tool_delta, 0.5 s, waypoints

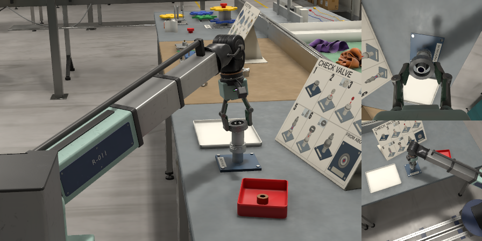R 152 547 1661, 12 99 3, -97 12 -23, 57. Base. Camera 673, -1 31 95, 100 2 0

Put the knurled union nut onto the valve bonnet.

R500501507500500499490 B500500500
